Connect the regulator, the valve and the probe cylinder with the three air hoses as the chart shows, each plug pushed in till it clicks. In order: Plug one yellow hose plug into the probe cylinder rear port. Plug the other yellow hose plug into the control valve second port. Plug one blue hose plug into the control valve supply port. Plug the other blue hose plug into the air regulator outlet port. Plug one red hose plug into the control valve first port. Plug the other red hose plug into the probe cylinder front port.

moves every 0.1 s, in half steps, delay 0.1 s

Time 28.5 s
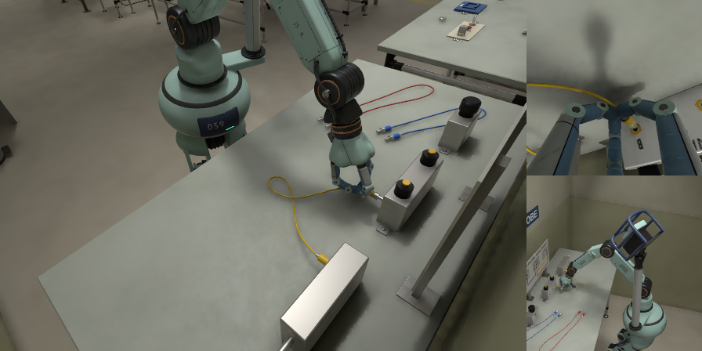C544 R551635370523593471594471480000t500501632i509506631m491506631e493518435

hold
hold
R500496500
R500494500499500497500
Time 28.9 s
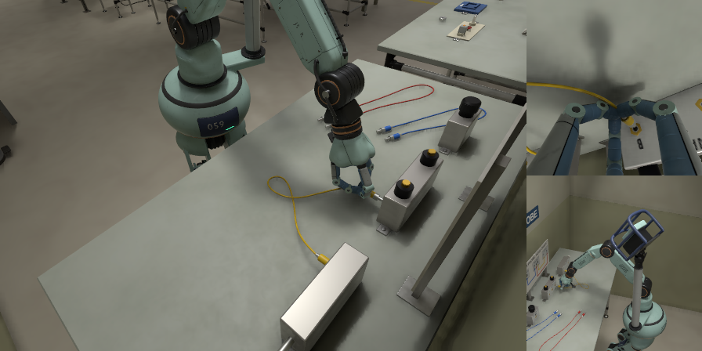C544 R551635370523593471593471480000t500501632i509506632m491506632e493518435

R500494500
R501496498
R504498495
R505500493
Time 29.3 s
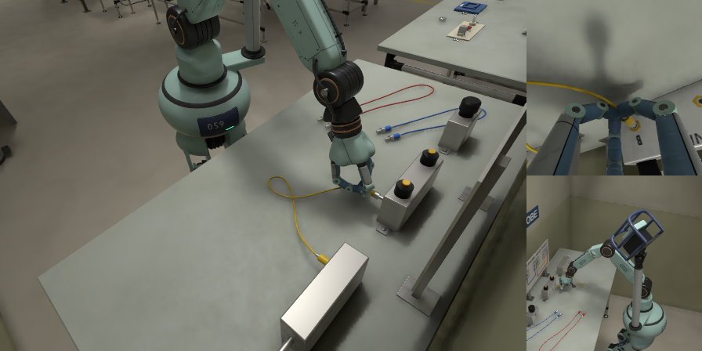C544 R552634370524592470593469480000t500501632i509506632m491506632e493517435

R507500494
R507500494
R509502493
R511502489
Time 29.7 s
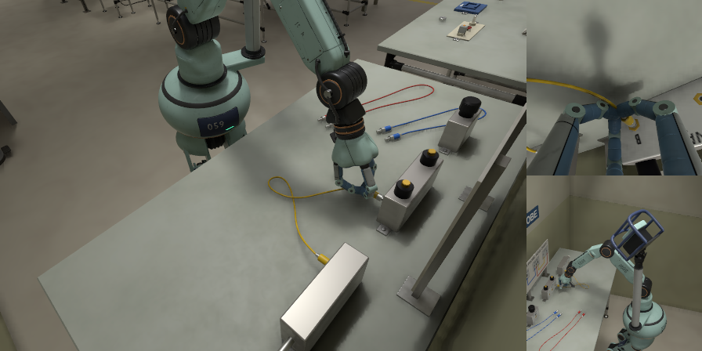C544 R553634369524592470593470480000t500501632i509506632m491506632e493518435

Rt500512490i485491487m515491487
R507500494t500514487i482490484m517490484
Rt500516485i480488481m520488481
Rt500518483i478487478m522487478
